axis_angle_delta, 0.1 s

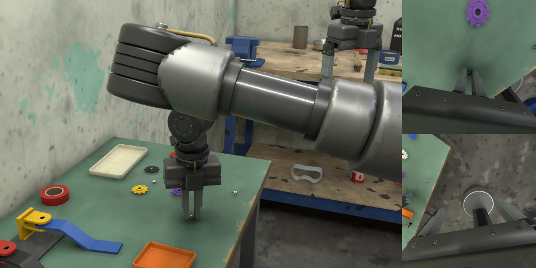R 455 47 267, 0 0 -100, 0 -100 0, 110. L 482 405 16, 1 0 -100, -28 -96 0, 13. Camera -227 740 523, 82 -41 -39, -44 -90 1

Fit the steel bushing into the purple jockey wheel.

right position: 0.0 0.0 0.0
left position: 0.0 0.0 0.0; rotation: 0.24 0.96 0.13 0.1; gripper: 0.7
